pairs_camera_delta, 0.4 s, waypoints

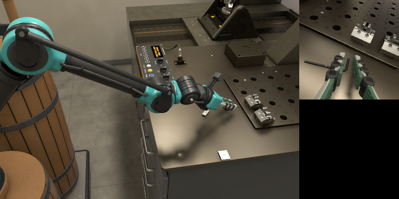R 312 19 1023, 74 20 64, 44 58 -68, 18. Camera 709, 0 -76 -65

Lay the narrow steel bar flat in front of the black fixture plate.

position x=-62 y=-6 z=-27 rotation rx=+0.4 ry=-11.7 rz=-10.7 grip=+15
